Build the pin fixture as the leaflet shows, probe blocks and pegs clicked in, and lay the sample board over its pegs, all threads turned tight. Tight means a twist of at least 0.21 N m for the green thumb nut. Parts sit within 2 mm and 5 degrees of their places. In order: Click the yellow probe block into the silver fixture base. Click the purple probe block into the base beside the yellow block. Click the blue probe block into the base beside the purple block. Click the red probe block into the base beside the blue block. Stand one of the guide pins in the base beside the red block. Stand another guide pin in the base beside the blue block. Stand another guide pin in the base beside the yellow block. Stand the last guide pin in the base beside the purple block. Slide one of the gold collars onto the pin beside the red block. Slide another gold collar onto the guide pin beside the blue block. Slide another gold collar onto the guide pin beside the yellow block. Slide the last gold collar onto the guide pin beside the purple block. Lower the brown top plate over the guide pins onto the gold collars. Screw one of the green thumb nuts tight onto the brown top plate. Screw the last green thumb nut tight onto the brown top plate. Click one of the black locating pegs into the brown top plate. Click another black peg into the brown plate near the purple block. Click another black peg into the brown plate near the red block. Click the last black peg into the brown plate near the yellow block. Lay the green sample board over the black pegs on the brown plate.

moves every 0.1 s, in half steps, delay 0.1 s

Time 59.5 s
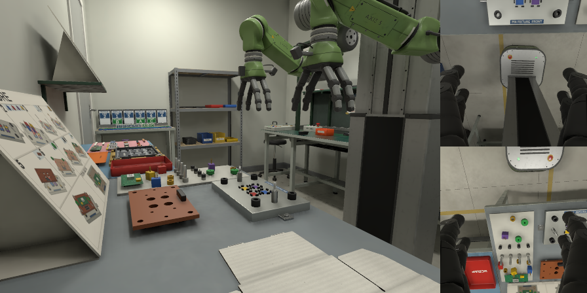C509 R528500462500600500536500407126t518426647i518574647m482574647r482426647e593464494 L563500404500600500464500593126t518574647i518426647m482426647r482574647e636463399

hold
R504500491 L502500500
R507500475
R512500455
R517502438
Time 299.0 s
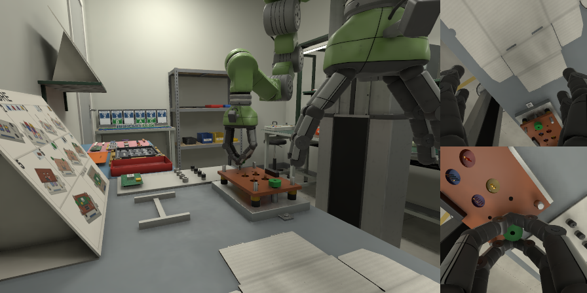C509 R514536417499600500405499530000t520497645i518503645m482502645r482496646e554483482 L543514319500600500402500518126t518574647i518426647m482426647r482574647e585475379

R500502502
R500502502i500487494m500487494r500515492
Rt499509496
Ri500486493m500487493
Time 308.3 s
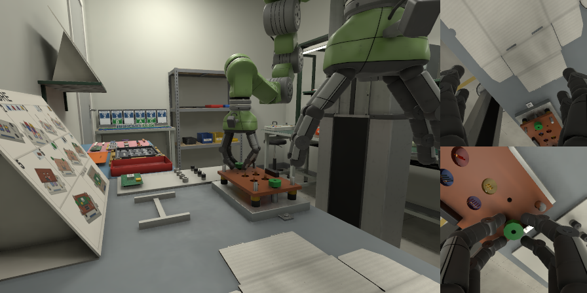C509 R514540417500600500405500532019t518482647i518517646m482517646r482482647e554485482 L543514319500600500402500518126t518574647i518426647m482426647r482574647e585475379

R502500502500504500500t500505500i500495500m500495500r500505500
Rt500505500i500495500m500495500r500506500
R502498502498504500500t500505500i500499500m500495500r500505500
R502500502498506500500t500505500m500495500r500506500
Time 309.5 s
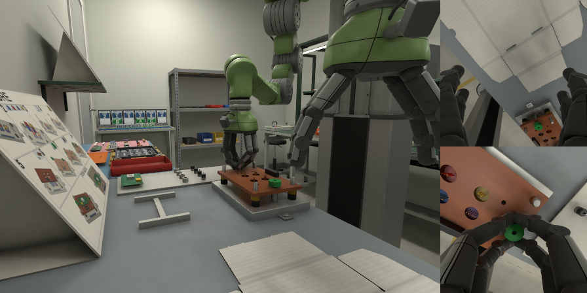C509 R514540417500600500418500557000t519495646i518507645m482506646r482495646e554486482 L543514319500600500402500518126t518574647i518426647m482426647r482574647e585475379

R503498505500620500500
R503498505500624500500
R503498505500624500500
R503498505500624500500
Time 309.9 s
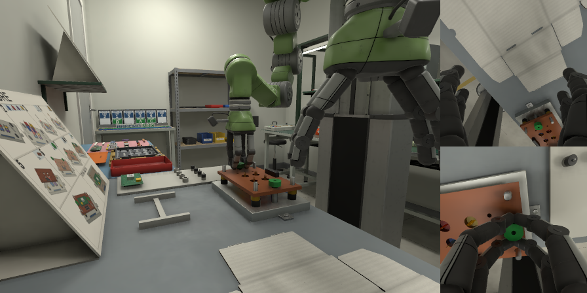C509 R514540417500600500484500599000t519495646i518507646m482503645r482498645e554489482 L543514319500600500402500518126t518574647i518426647m482426647r482574647e585475379

R501498504500624500500
R501498504502624500500
R501498504502624500500
R501498504500624500500
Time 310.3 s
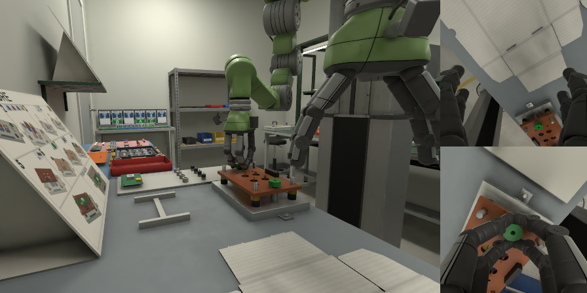C509 R514540417500600500565500576000t519495646i518506645m482503645r482497646e554492481 L543514319500600500402500518126t518574647i518426647m482426647r482574647e585475379

R501498504500622500500
R501498504500622500500
R503498507500624500500
R503498507500624500500
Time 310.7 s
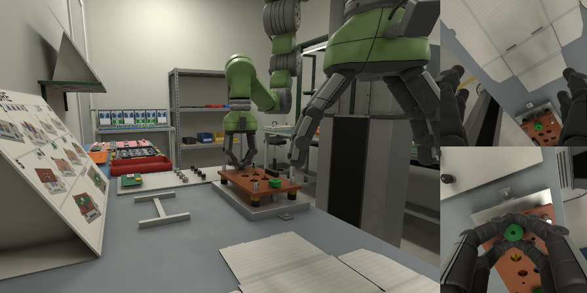C509 R514540416500600500600500500000t519495646i518506645m482503645r482497646e553495481 L543514319500600500402500518126t518574647i518426647m482426647r482574647e585475379

R503498505500624500500t500514493
R503498505500624500500
R503498505500624500500
R503498505498622498500
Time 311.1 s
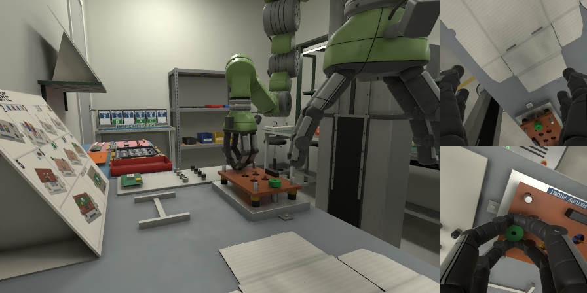C509 R514540417499600500564500423000t519497645i518504645m482504646r482498645e553498480 L543514319500600500402500518126t518574647i518426647m482426647r482574647e585475379

R503498505498622498500
R503498503500624500500m500481490
R503498503500624500500
R503498503500624500500
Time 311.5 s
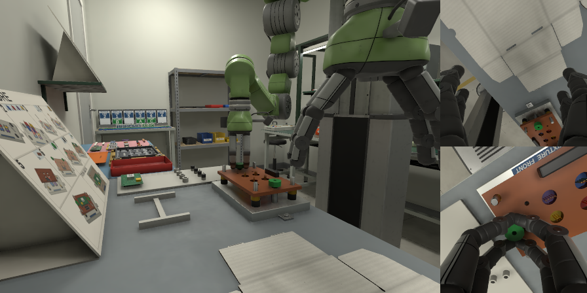C509 R514540417499600500472500404000t520498645i518505645m482505646r482499645e553500480 L543514319500600500402500518126t518574647i518426647m482426647r482574647e585475379

R503498503500622500500
R503498503500614500500
R502498502498574500500
R501498504498530500500
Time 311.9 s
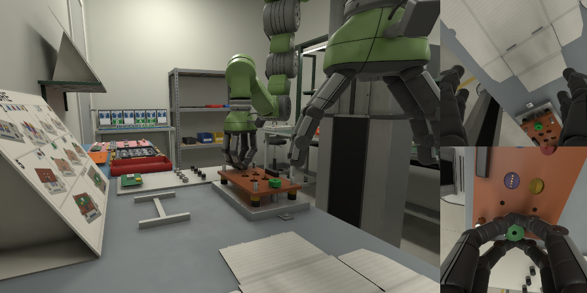C509 R514540417499600500414500448000t520498645i518505645m482505646r482499645e553502479 L543514319500600500402500518126t518574647i518426647m482426647r482574647e585475379

hold
hold
R503498503500496500500i500484492
R503498503500488500500t499504497i500490495m500489493r500509494
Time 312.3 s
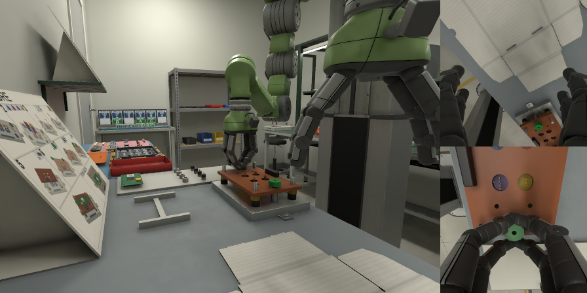C509 R514540417499600500408499460000t520498645i518505645m482504646r482498645e553502479 L543514319500600500402500518126t518574647i518426647m482426647r482574647e585475379

R501498504500470500500t499493500i500503499m500502498r500495499
R501498504500450500500t499484502i500511501m500512501r500486501
R503496503500418500500t499484502i500513502m500514502r500484502
R502496502500392500500t499487502i500512502m500515502r500485502
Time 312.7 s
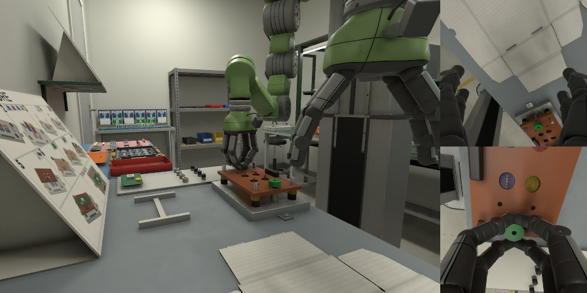C509 R514540417500600500418500443001t519492645i518509645m482506644r482494645e553502480 L543514319500600500402500518126t518574647i518426647m482426647r482574647e585475379

R502500502500378500500t499496501i500506501m500510501r500494501
R500500502500376500500t499500500i500501500m500503500r500499500
R500500502500376500500t500502500m500499500
R500498502500376500500m500497500
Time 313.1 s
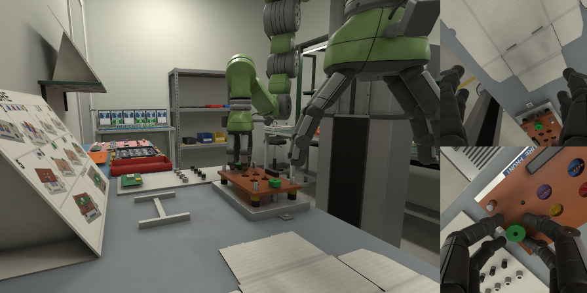C509 R514540417500600500485500401022t518481647i518519647m482520647r482481647e553500480 L543514319500600500402500518126t518574647i518426647m482426647r482574647e585475379

R502498502500376500500i500499500
R502498502500376500500
R502500500500376500500
R502500502500376500500
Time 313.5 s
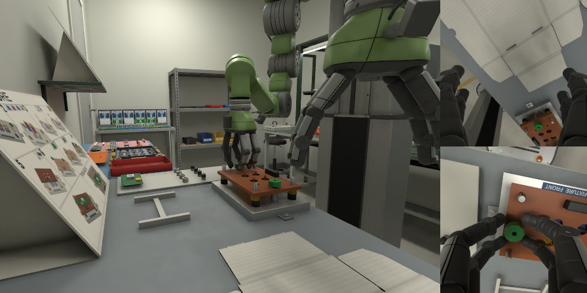C509 R514540417500600500567500426019t518482647i518518646m482518647r482482646e553498480 L543514319500600500402500518126t518574647i518426647m482426647r482574647e585475379

R502500502500376500500
R500498502500376500500
R502498502500376500500
R502498502498376500500
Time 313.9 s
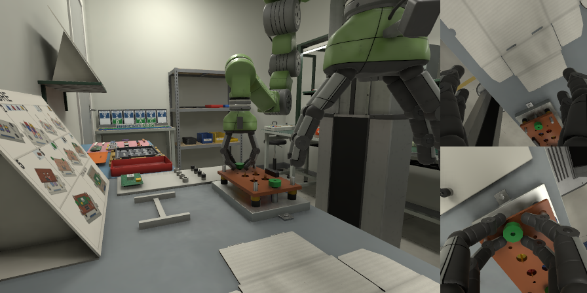C509 R514540417500600501600500505019t518483647i518518646m482518647r482482646e553495480 L543514319500600500402500518126t518574647i518426647m482426647r482574647e585475379

R502500502498376500500
R502500502500376502500
R502498502500376502500
R502498502500374500500
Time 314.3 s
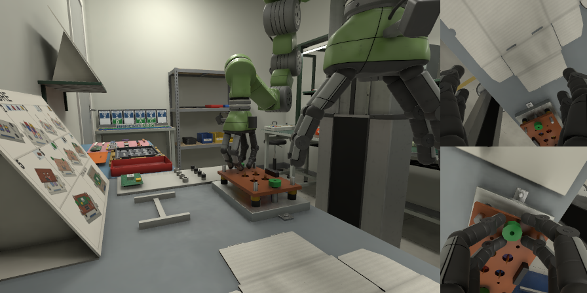C509 R514540417500600500560500580019t518483647i518518646m482518647r482482646e554493481 L543514319500600500402500518126t518574647i518426647m482426647r482574647e585475379

R500498502500374500500
R500500500500376500500
R502500502500376500500
R502498502498376500500
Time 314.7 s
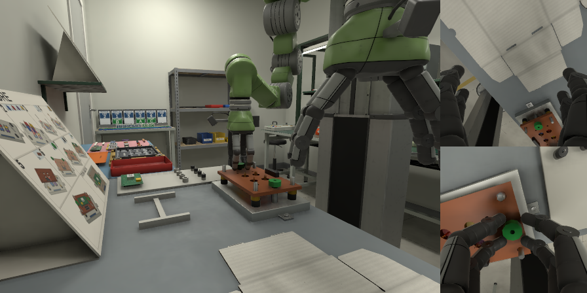C509 R514540417500600501475499597019t518483647i518518646m482518647r482482646e554490482 L543514319500600500402500518126t518574647i518426647m482426647r482574647e585475379

R502498502498376500500
R502498502500384500500
R502498502500426500500
R502500502500470500500
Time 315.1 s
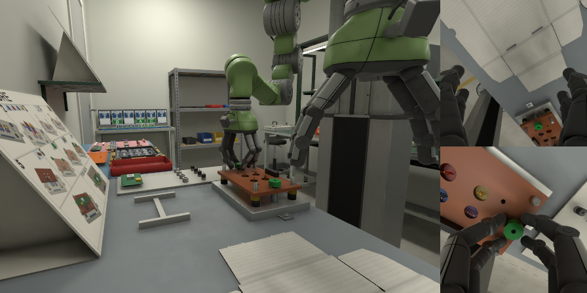C509 R514540417500600500410500544019t518483647i518518646m482518647r482482646e554486482 L543514319500600500402500518126t518574647i518426647m482426647r482574647e585475379

hold
hold
Rt500503500i500498500m500497500r500503500
R500498502500504500500t500505500i500495500m500495500r500505500
Rt500505500m500495500
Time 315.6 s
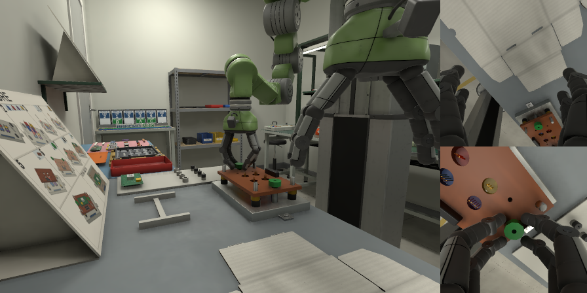C509 R514540417500600500405500532018t518483647i518517646m482517647r482482646e554486482 L543514319500600500402500518126t518574647i518426647m482426647r482574647e585475379

R502498502500504500500t500505500i500495500m500495500r500505500
R502500502500504500500t500505500i500495500m500495500r500505500
R502500502500504500500t500506500i500499500m500495500r500505500
R502500502498506500500t500506500m500495500r500505500
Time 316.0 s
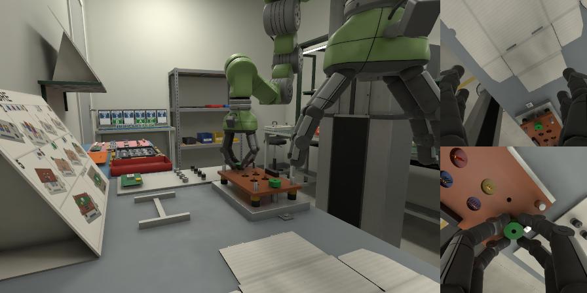C509 R514540417500600500406500535007t518489647i518513647m482510647r482489647e554486482 L543514319500600500402500518126t518574647i518426647m482426647r482574647e585475379

R502500502500508500500t500506499i500501499m500495500r500505500
R502500502500512500500t500503498i500497499m500499499r500501499
R502500502500518502500t500508496i500490496m500492496r500507496
R499498504500532502500t500512494i500483493m500486492r500514493
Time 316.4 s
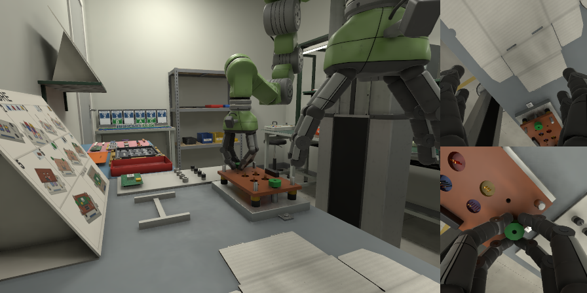C509 R514540417500600500408500540005t519492648i518514647m482507647r482493647e554486482 L543514319500600500402500518126t518574647i518426647m482426647r482574647e585475379

R501498504500550500500t500511495i500485494m500486493r500512494
R501498504500582500500t499511495i500486494m500486493r500513494
R501498504500608500500t499512494i500486494m500484492r500515493
R501498504498620500500t499513493i500484492m500482491r500517491
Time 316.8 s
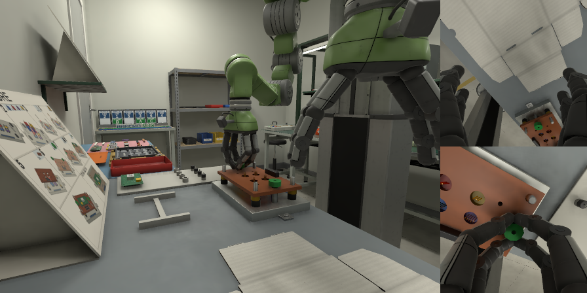C509 R514540417500600500428499570000t519494646i518507645m482506646r482494645e554488482 L543514318500600500402500518126t518574647i518426647m482426647r482574647e585475379

R503498505498622500500
R503498505500624500500
R502498502500624500500
R502498502500624500500t499514493
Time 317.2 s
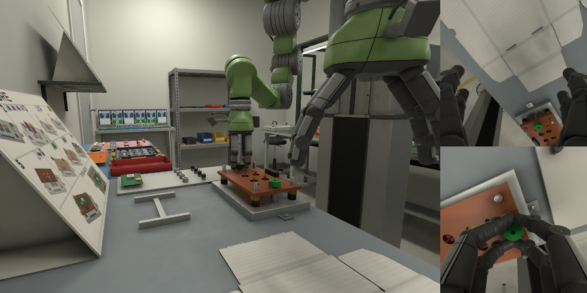C509 R514540417500600500506500600000t519495646i518506645m482503645r482496644e554491482 L543514319500600500402500518126t518574647i518426647m482426647r482574647e585475379

R501496504500624500500
R501498504500624498500
R501498504500624498500
R501498504500624500500
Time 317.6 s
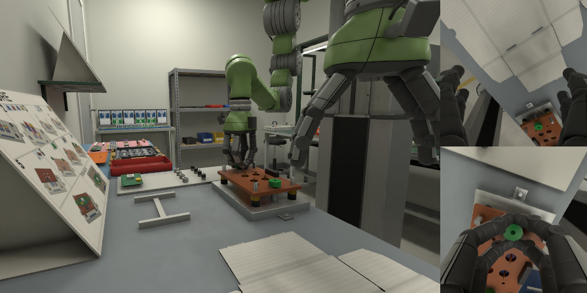C509 R514540417500600500580500560000t519495646i518506644m482502645r482496644e554494481 L543514318500600500402500518126t518574647i518426647m482426647r482574647e585475379

R503498507500622500500
R503498507500622500500
R503496505500624500500i500487494
R503496505500624500500
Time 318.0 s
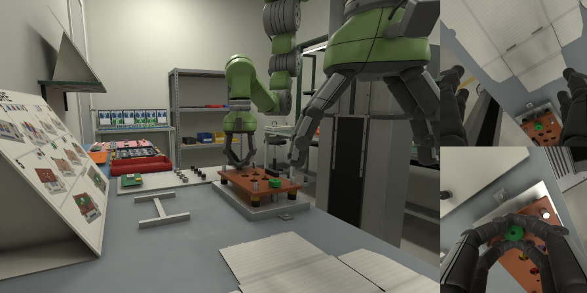C509 R514540417500600500597500477000t519497645i518504644m482503645r482497644e553497481 L543514318500600500402500518126t518574647i518426647m482426647r482574647e585475379

R503496505498624500500
R503496505498622500500m500484491
R503496505498624498500
R503498505500624498500
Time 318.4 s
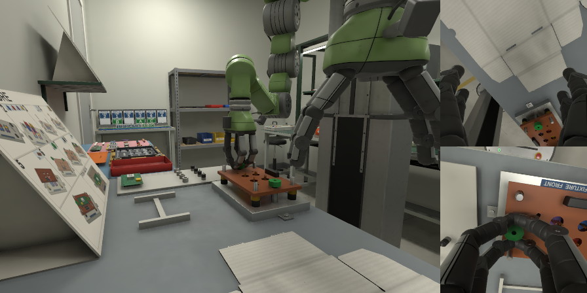C509 R514540417499600499535500406000t519498645i518504644m482504645r482498644e553500480 L543514319500600500402500518126t518574647i518426647m482426647r482574647e585475379

R503496503500624500500
R503496503500622500500
R503496503498622500500
R503496503498624500500
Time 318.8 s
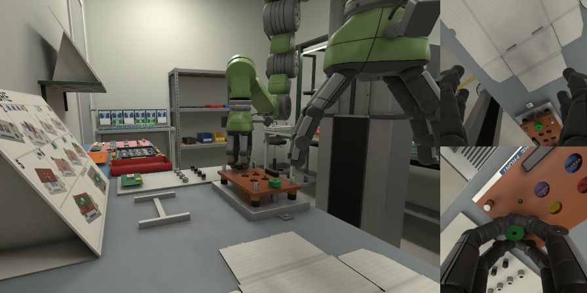C509 R514540417499600500460500408000t519498645i518504644m482504645r482498644e553501480 L543514319500600500402500518126t518574647i518426647m482426647r482574647e585475379

R503496503498616500500
R502496502500574500500
R501496504500530500500
hold
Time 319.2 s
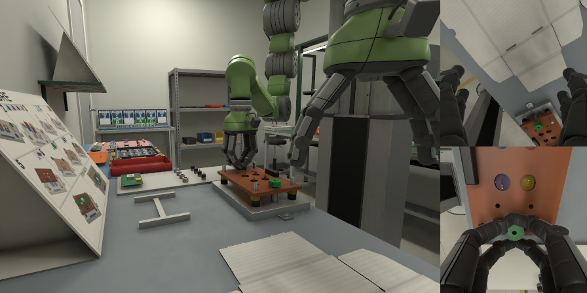C509 R514540417499600500408499461000t519498645i518505644m482504645r482498644e553502479 L543514319500600500402500518126t518574647i518426647m482426647r482574647e585475379

hold
R503496505500494500500m500483491r500514493
R503496505500488500500t499505497i500492496m500490495r500507497
R502496502498470500500t499493500i500504500m500503499r500495501
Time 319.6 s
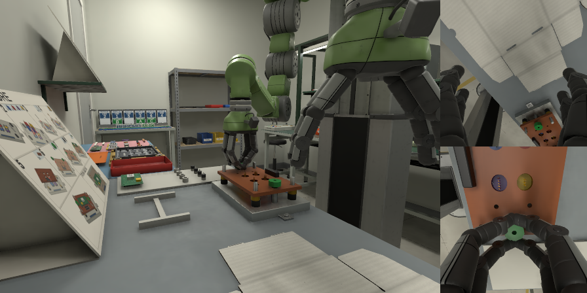C509 R514540417499600500408499461000t519498645i518505644m482504645r482498644e553502479 L543514319500600500402500518126t518574647i518426647m482426647r482574647e585475379

R502496502498450500500t499486501i500511502m500513501r500486502
R503496503500418500500t499485501i500512502m500515502r500484502
R503498503500390500500t500487501i500512502m500515502r500485502
R500500502500378500500t500495501i500506501m500510501r500494501
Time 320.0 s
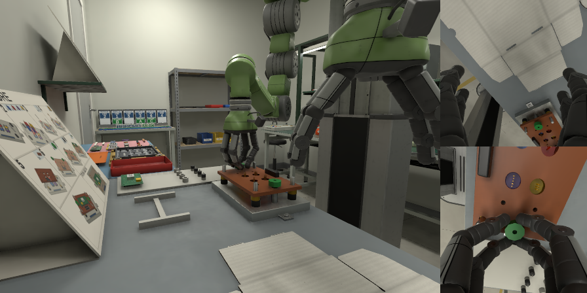C509 R514540417499600500427499432012t518486646i518513646m482512646r482487646e553501480 L543514319500600500402500518126t518574647i518426647m482426647r482574647e585475379

R500500502500376500500t500500501i500501500m500502500r500499500
R500500502500376500500t500502500m500498500r500502500
R502500502500374500500
R502500502500376502500
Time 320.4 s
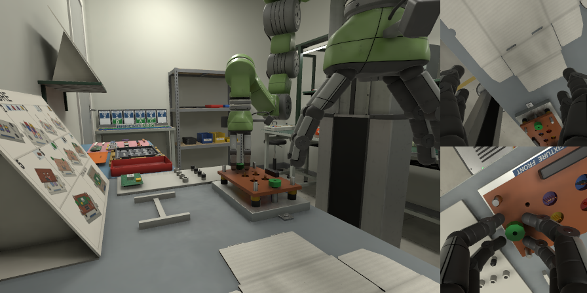C509 R514540417500600500517500401021t518482647i518518647m482519647r482482647e553500480 L543514319500600500402500518126t518574647i518426647m482426647r482574647e585475379

R502498502500376502500
R502498502500376500500
R502498502500376500500
R500498500500376500500
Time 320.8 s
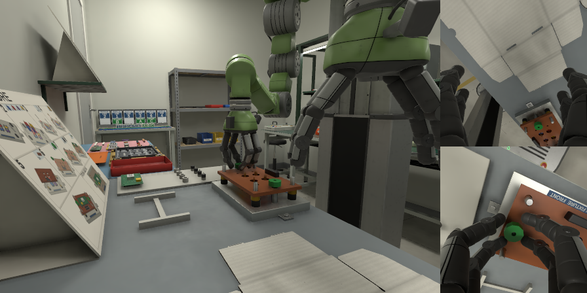C509 R514540417500600500581500441020t518482646i518518647m482518647r482483647e553498480 L543514319500600500402500518126t518574647i518426647m482426647r482574647e585475379

R502500502500374500500
R502500502500376502500
R502500502500376502500
R502498502500376500500
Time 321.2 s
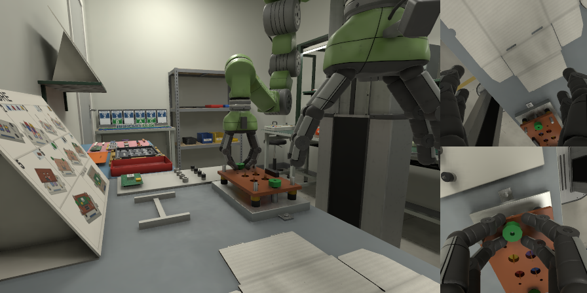C509 R514540417500600500593500536020t518482646i518518647m482518647r482483647e554495481 L543514319500600500402500518126t518574647i518426647m482426647r482574647e585475379

R502498502500376500500
R502498502500376500500
R500498502500376500500
R500498500498376500500
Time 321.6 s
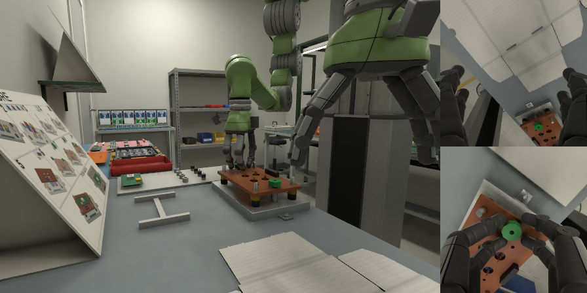C509 R514540417500600501541499591020t518482646i518518647m482518647r482483647e554493481 L543514319500600500402500518126t518574647i518426647m482426647r482574647e585475379

R502500502498374500500
R502500502500376502500
R502498502500376502500
R502498502500376500500
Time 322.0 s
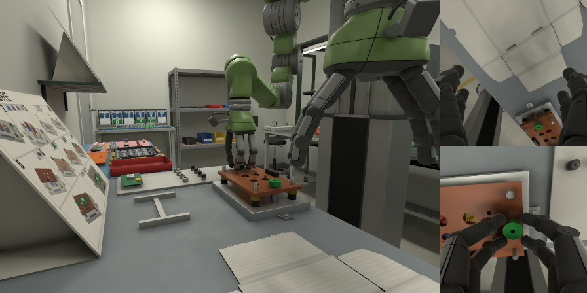C509 R514540417500600500455500589020t518482646i518518647m482518647r482483647e554489482 L543514319500600500402500518126t518574647i518426647m482426647r482574647e585475379

R502498502500384500500
R502500502500424500500e502480502 Le500502500
hold
hold
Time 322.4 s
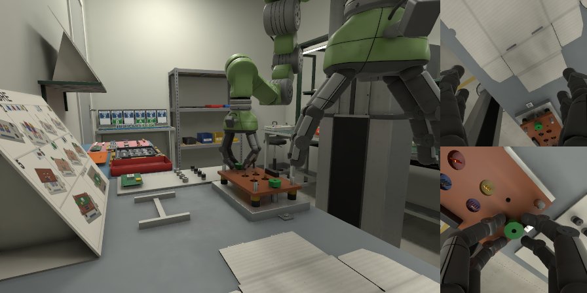C509 R514540417500600500406499534020t518482646i518518647m482518647r482483647e554486482 L543514319500600500402500518126t518574647i518426647m482426647r482574647e585475379

hold
Rt500502500i500497500m500497500r500503500
Rt500505500i500495500m500495500r500505500
R502498502500502500500i500495500m500495500r500505500
R502498502500504500500t500505500i500495500m500495500r500505500
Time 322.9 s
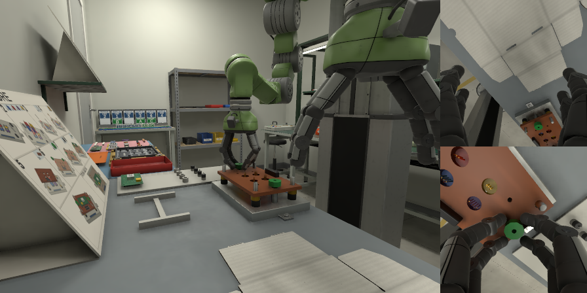C509 R514540417500600500405499532016t518484646i518516647m482516647r482485647e554485482 L543514319500600500402500518126t518574647i518426647m482426647r482574647e585476379

R502500502498506500500t500505500i500499500m500495500r500505500
R500500502498506500500t500505500m500495500r500505500
R502500502500506500500t500505500m500495500r500505500
R502500502500508500500t500506500m500495500r500505500
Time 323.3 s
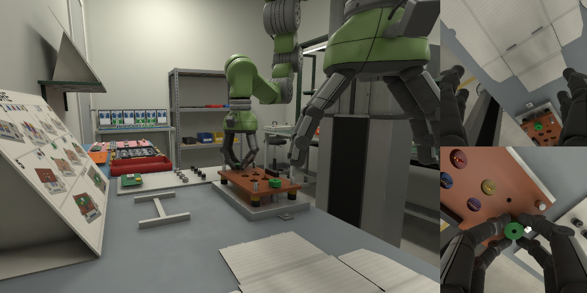C509 R514540417500600500407500536008t518490647i518514647m482509647r482491647e554485482 L543514319500600500402500518126t518574647i518426647m482426647r482574647e585476379

R502500502500512500500t500503499i500496499m500497499r500503499
R499500504500518500500t500505497i500491497m500493496r500507496
R499500504500532500500t500506496i500489496m500491495r500508495
R502498502500550500500t500509496i500487495m500488495r500512495
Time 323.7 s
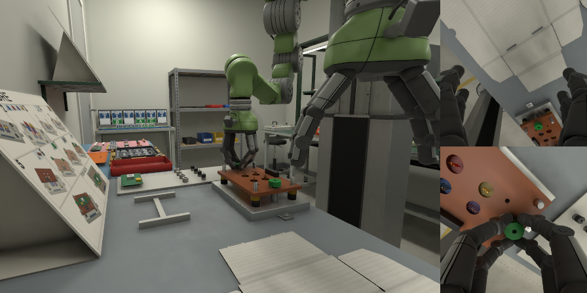C509 R514540417500600500411500546003t519492647i518511646m482507646r482494646e554486482 L543514319500600500402500518126t518574647i518426647m482426647r482574647e585476379

R502498502500580500500t500511495i500487495m500486494r500513494
R501498504500606500500t500511495i500487494m500485493r500515493
R501498504500620500500t500511495i500486494m500483492r500516492
R503498505500624500500t499512494i500485492m500481490r500518490
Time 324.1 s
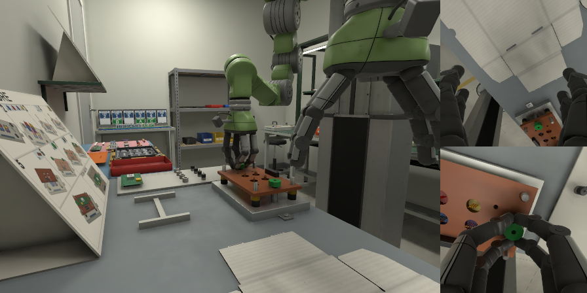C509 R514540417500600500444500583000t519494646i518507645m482506646r482495646e554488482 L543514319500600500402500518126t518574647i518426647m482426647r482574647e585476379

R503498505500624500500t499513494i500484492r500519490
R501498504500622500500m500481490
R502498502500622500500
R502498502500624500500
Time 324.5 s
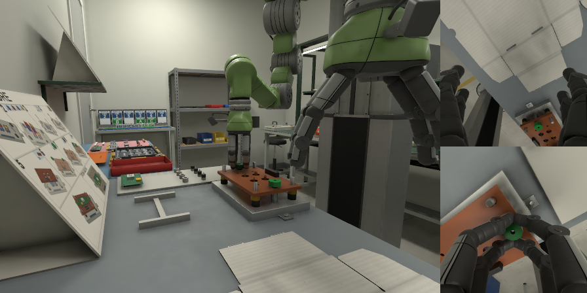C509 R514540417500600500537500593000t519494646i518506645m482503645r482497645e554492482 L543514319500600500402500518126t518574647i518426647m482426647r482574647e585476379

R501498504500624500500
R501498504500622498500
R501498504500622498500
R501498504500622500500
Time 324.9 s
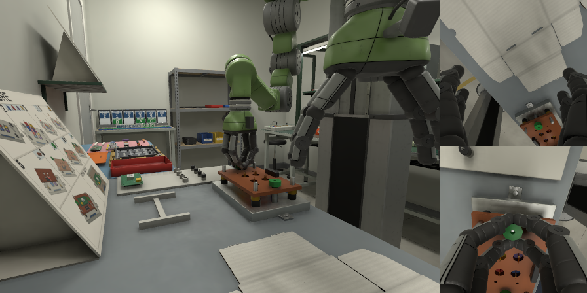C509 R514540417500600500591500541000t519494646i518506645m482503645r482497645e554494481 L543514319500600500402500518126t518574647i518426647m482426647r482574647e585476379

R501498506500624500500
R503498507500624500500
R503498507500622500500
R503498505500622498500
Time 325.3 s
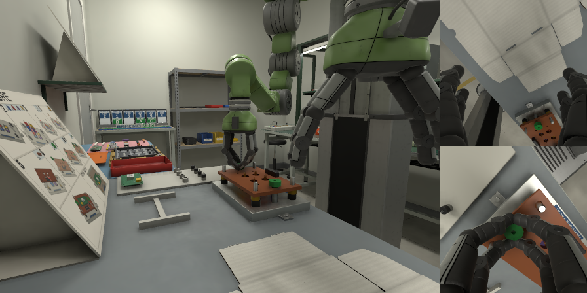C509 R514540416500600499590500457000t519495646i518506645m482504646r482498645e553496481 L543514318500600500402500518126t518574647i518426647m482426647r482574647e585476379

R505498505498622498500
R505498505500624500500
R505498505500624500500
R505498503500622498500m500481490
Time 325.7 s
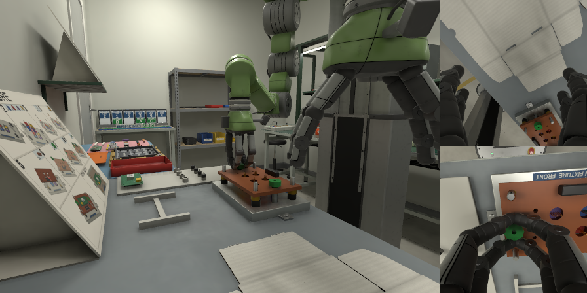C509 R514540417500600499525499403000t519495646i518506645m482505646r482498645e553498481 L542514319500600500402500518126t518574647i518426647m482426647r482574647e585476379

R503498503498622498500
R503496503500622500500
R503496503500622500500
R503498503500614500500
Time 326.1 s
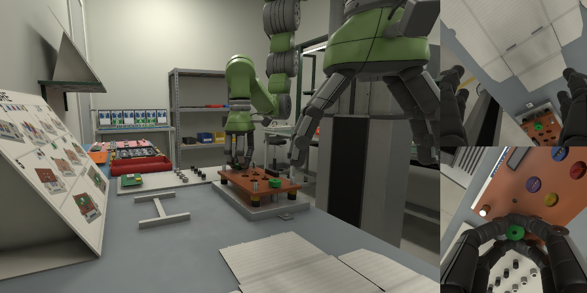C509 R514540417499600500434500425000t519497645i518505644m482506646r482499644e553500480 L543514319500600500402500518126t518574647i518426647m482426647r482574647e585476379

R502496502498574500500
R502496502498530500500
hold
hold
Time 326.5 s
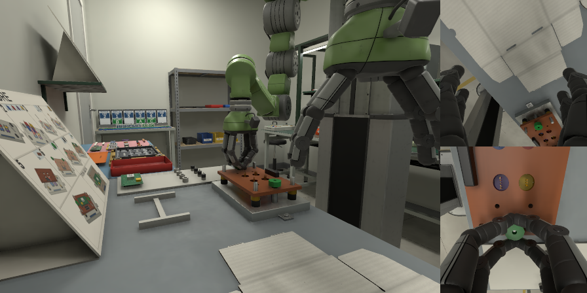C509 R514540417499600500409499460000t519497645i518505644m482505646r482499644e553501480 L543514319500600500402500518126t518574647i518426647m482426647r482574647e585476379

R502496502500496500500r500515492
R502496502500488500500t499505497i500492496m500488494r500508496
R501496504500470500500t499494500i500503500m500502498r500495500
R503496505498450500500t499486501i500511502m500512501r500486502
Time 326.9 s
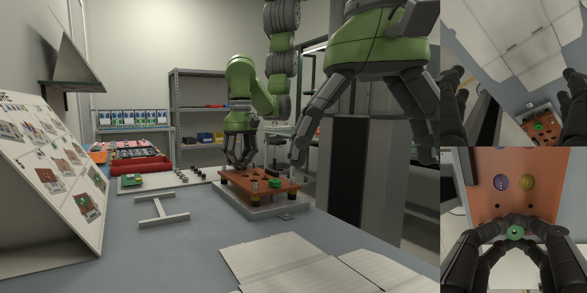C509 R514540417500600500410500457000t519497645i518505645m482504646r482498645e553501480 L543514319500600500402500518126t518574647i518426647m482426647r482574647e585476379

R503498503498418500500t499486502i500512502m500515502r500484502
R502498502500392502500t500488502i500511502m500515502r500484502
R500500502500378502500t500496501i500505501m500510501r500494501
R500500502500376500500t500500499i500501500m500503500r500499500
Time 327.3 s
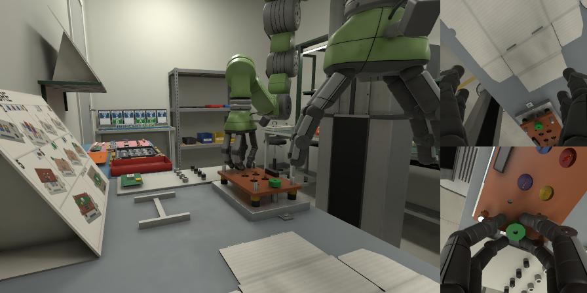C509 R514540417499600499454499411021t518481647i518518647m482519647r482481647e553500480 L543514319500600500402500518126t518574647i518426647m482426647r482574647e585475379

R500500502500374500500t500501500m500498500
R500498500500374500500t500501500i500499500
R502498502500376502500
R502500502500376502500i500499500
